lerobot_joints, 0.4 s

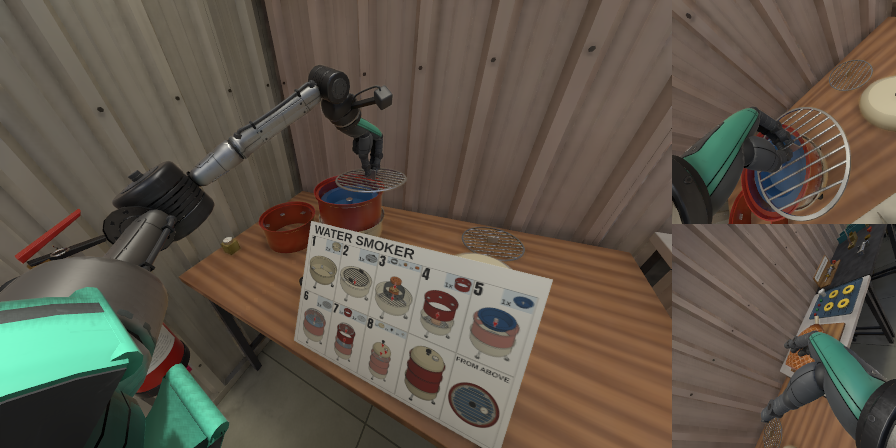R joints 19 55 43 135 -127 82 -66, 470 -398 479, 86 48 -16, 46 -87 -18, 96, tips 15 -12 123, 21 106 124, 4 106 125, -13 107 122, -28 104 102. L joints 102 56 -69 83 75 -77 21, 634 310 315, -1 0 -100, -100 9 0, 0, tips 15 -41 124, 23 -54 125, 6 -54 125, -10 -43 56, -22 -42 51. Torso joints 201. Base. Head 35 26. Camera 155 53 527, 65 52 -56, 57 -82 -10
{"right_j1.pos": 18.7, "right_j2.pos": 55.0, "right_j3.pos": 42.8, "right_j4.pos": 134.5, "right_j5.pos": -127.1, "right_j6.pos": 82.0, "right_j7.pos": -66.5, "right_grip.pos": 100, "right_thumb_x.pos": 15.0, "right_thumb_y.pos": -12.0, "right_thumb_z.pos": 123.1, "right_index_x.pos": 21.1, "right_index_y.pos": 105.7, "right_index_z.pos": 124.2, "right_middle_x.pos": 4.0, "right_middle_y.pos": 106.4, "right_middle_z.pos": 125.3, "right_ring_x.pos": -12.5, "right_ring_y.pos": 106.7, "right_ring_z.pos": 121.6, "right_little_x.pos": -28.1, "right_little_y.pos": 104.4, "right_little_z.pos": 102.2, "left_j1.pos": 101.5, "left_j2.pos": 56.0, "left_j3.pos": -69.3, "left_j4.pos": 83.4, "left_j5.pos": 74.9, "left_j6.pos": -77.4, "left_j7.pos": 20.9, "left_grip.pos": 0, "left_thumb_x.pos": 14.5, "left_thumb_y.pos": -41.2, "left_thumb_z.pos": 123.8, "left_index_x.pos": 23.5, "left_index_y.pos": -53.7, "left_index_z.pos": 124.9, "left_middle_x.pos": 5.8, "left_middle_y.pos": -53.9, "left_middle_z.pos": 125.3, "left_ring_x.pos": -10.3, "left_ring_y.pos": -43.1, "left_ring_z.pos": 56.1, "left_little_x.pos": -21.9, "left_little_y.pos": -41.6, "left_little_z.pos": 51.2, "t1.pos": 200.9, "forward.pos": 0.0, "left.pos": 0.0, "turn_left.pos": 0.0, "pan.pos": 35.3, "tilt.pos": 25.8}

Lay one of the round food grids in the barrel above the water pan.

{"right_j1.pos": 18.9, "right_j2.pos": 55.3, "right_j3.pos": 43.0, "right_j4.pos": 134.4, "right_j5.pos": -126.8, "right_j6.pos": 82.2, "right_j7.pos": -66.4, "right_grip.pos": 100, "right_thumb_x.pos": 14.9, "right_thumb_y.pos": -12.0, "right_thumb_z.pos": 123.1, "right_index_x.pos": 21.1, "right_index_y.pos": 105.6, "right_index_z.pos": 124.3, "right_middle_x.pos": 3.9, "right_middle_y.pos": 106.3, "right_middle_z.pos": 125.3, "right_ring_x.pos": -12.6, "right_ring_y.pos": 106.7, "right_ring_z.pos": 121.6, "right_little_x.pos": -28.1, "right_little_y.pos": 104.3, "right_little_z.pos": 102.2, "left_j1.pos": 101.9, "left_j2.pos": 55.2, "left_j3.pos": -71.2, "left_j4.pos": 67.3, "left_j5.pos": 78.5, "left_j6.pos": -72.1, "left_j7.pos": 6.7, "left_grip.pos": 0, "left_thumb_x.pos": 15.9, "left_thumb_y.pos": -59.2, "left_thumb_z.pos": 116.6, "left_index_x.pos": 21.3, "left_index_y.pos": -44.0, "left_index_z.pos": 121.0, "left_middle_x.pos": 5.4, "left_middle_y.pos": -45.5, "left_middle_z.pos": 121.3, "left_ring_x.pos": -10.6, "left_ring_y.pos": -42.7, "left_ring_z.pos": 55.7, "left_little_x.pos": -21.5, "left_little_y.pos": -41.6, "left_little_z.pos": 51.1, "t1.pos": 199.6, "forward.pos": 0.0, "left.pos": -0.1, "turn_left.pos": 0.0, "pan.pos": 35.3, "tilt.pos": 25.8}
